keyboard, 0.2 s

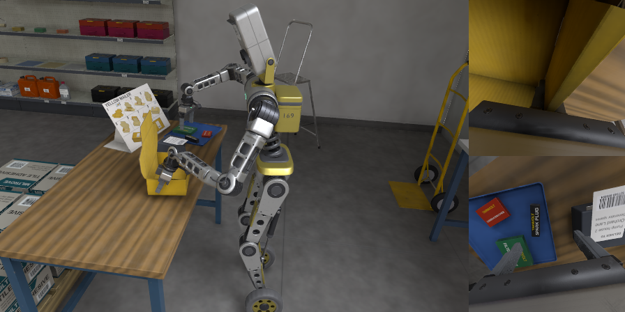R -255 803 1859, -6 100 2, -35 -1 -94, 103. L -316 880 1301, -44 90 -1, 2 0 -100, 9. Base. Camera 1723, 1 48 88, 100 -3 0

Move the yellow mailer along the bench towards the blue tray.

R> a9 f15 w38 l1 L> d1 f7 w1 x1
